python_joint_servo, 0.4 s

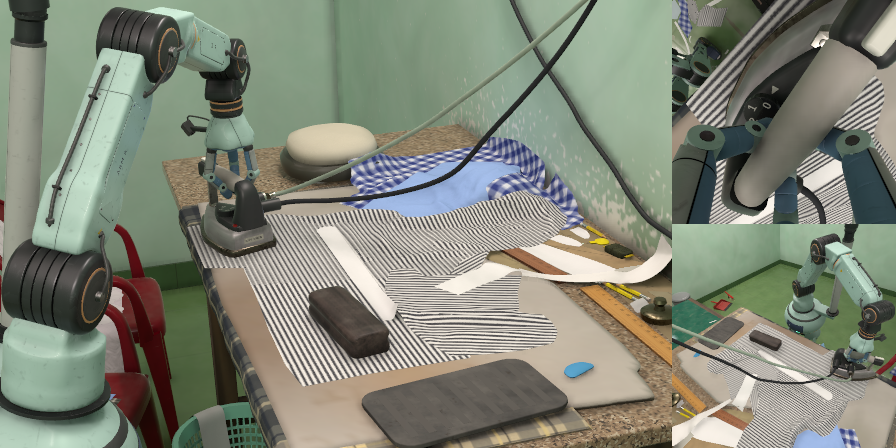R joints -58 27 81 -10 67 43, 293 462 99, 1 0 -100, 95 31 1, 3, tips 0 -13 144, 5 6 141, -5 6 141. Torso joints 195. Camera -3 -1497 799, 22 90 -37, 96 -26 -5
arm.servo_j([-1.012, 0.466, 1.410, -0.174, 1.165, 0.755])
arm.gripper.move(0.003)
arm.move_thumb(0.000, -0.013, 0.144)
arm.move_index(0.005, 0.006, 0.141)
arm.move_middle(-0.005, 0.006, 0.141)
torso.move(0.195)

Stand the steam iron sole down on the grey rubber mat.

arm.servo_j([-1.022, 0.436, 1.347, -0.169, 1.257, 0.748])
arm.gripper.move(0.016)
arm.move_thumb(0.000, 0.009, 0.130)
arm.move_index(-0.017, -0.009, 0.121)
arm.move_middle(0.017, -0.009, 0.121)
